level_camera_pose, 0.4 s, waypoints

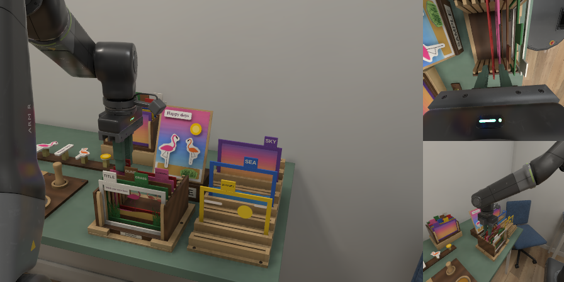R -179 375 718, 0 100 0, -26 0 -96, 22. Camera 518, 2 40 92, 100 -4 0
R455594430500600500474500404022

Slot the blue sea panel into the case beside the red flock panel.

R463584429
